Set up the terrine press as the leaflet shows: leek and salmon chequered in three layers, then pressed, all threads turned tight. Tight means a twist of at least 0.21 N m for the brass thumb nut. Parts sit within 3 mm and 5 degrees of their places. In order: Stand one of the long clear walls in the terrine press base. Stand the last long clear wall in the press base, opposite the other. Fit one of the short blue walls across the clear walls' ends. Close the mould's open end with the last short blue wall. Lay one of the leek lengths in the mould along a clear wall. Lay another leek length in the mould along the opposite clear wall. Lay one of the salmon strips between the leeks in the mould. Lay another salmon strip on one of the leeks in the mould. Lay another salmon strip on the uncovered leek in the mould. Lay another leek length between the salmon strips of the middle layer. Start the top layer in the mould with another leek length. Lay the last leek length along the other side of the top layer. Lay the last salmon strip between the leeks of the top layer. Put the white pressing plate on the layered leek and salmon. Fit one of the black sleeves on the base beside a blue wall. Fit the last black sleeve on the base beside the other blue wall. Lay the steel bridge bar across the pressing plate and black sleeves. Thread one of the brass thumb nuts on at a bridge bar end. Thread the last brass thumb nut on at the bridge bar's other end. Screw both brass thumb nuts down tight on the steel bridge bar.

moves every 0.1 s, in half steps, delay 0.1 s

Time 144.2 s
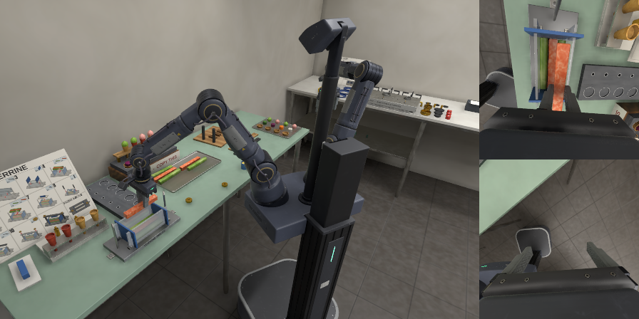C530 R627645645500600500590500544110e640574569 L410690484489599508419486557020e479585487

hold
L502498501
hold
hold
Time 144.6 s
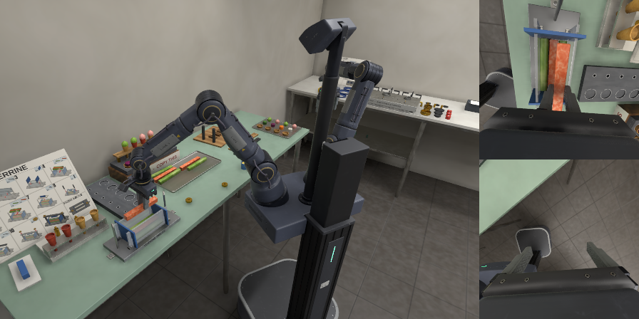C530 R627645645500600500590500544110e640574569 L410690485489599508419486557020e479585487

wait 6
L497502491505500497500
L491504482508502494500
L492508485506502494500
L496510492503500499500
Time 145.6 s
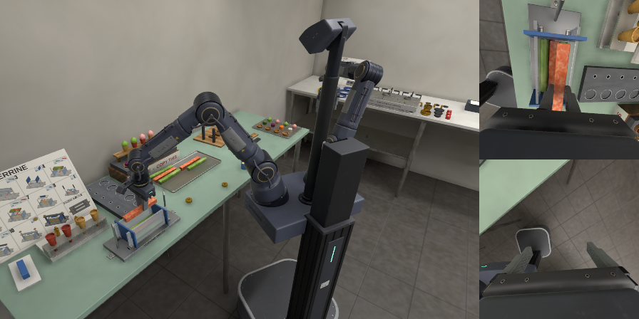C530 R627645645500600500590500544110e640574569 L409691482492599512419486557020e476588485

L499508497
L501508496
L503510497497500501500
L503516499495498503500
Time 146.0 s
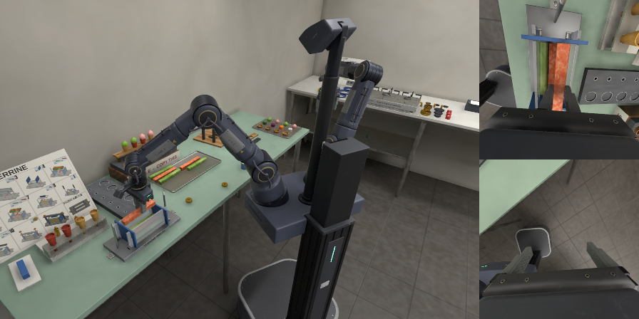C530 R627645645500600500590500544110e640574569 L408694482491599512419486557020e475589485

L502526501494498504500
L502538501494500504500
L502544501
L502544501
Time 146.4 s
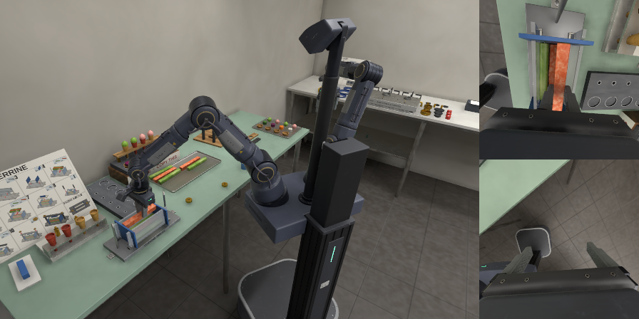C530 R627645645500600500590500544110e640574569 L408701482489599508419486557020e472591485

L503532499
L503516499
hold
hold
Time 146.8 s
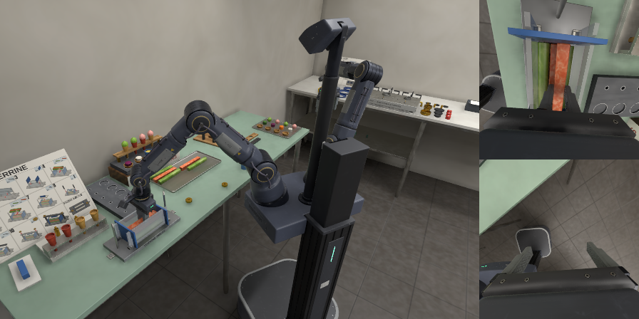C530 R627645645500600500590500544110e640574569 L408707482489599508419486557020e470594484

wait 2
L503498499500500500510
L503498499500500500504
hold
L500490500
L501482498
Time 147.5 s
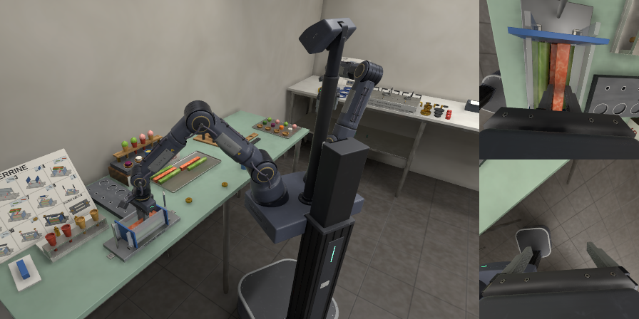C530 R627645645500600500590500544110e640574569 L408707482489599508419486557024e470593484

L504478495497500497500
L508480490494500492500
L509488486494500487500
L508496484492500487500
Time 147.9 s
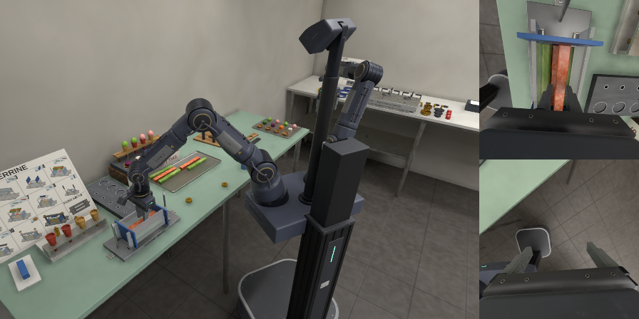C530 R627645645500600500590500544110e640574569 L409703480494600505418493557024e471592486

L506500487491500489500
L505498491494500494500
hold
hold
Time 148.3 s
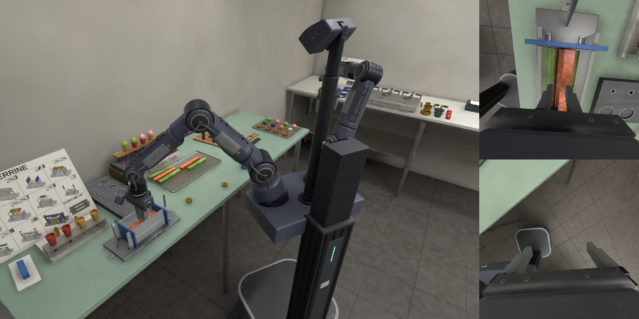C530 R627645645500600500590500544110e640574569 L410703478500600500418500558024e469593487

L503500499500500500476
hold
hold
hold
hold
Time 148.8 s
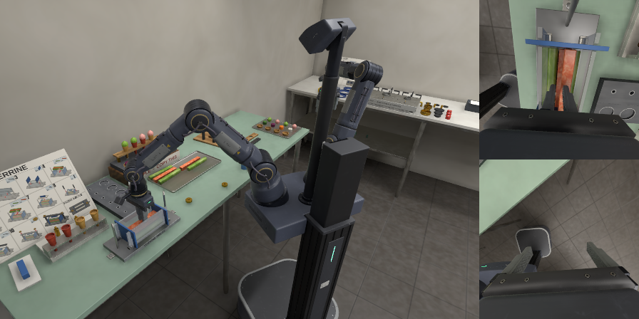C530 R627645645500600500590500544110e640574569 L410703478500600500418500558000e469594487

hold
L503498497
L509504491
L514512484
